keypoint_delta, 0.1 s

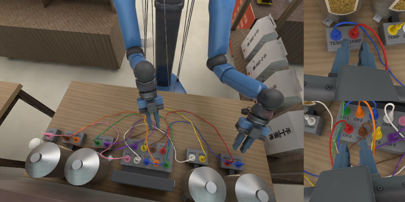R 0 564 194, 15 75 -65, -97 0 -23, 20. L 350 614 113, -28 74 -61, -91 0 41, 20. Base. Camera 1541, -1 88 48, 100 2 0

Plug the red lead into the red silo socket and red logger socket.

R464487527504500498484500498 L502472514495500502514500496 B500500500
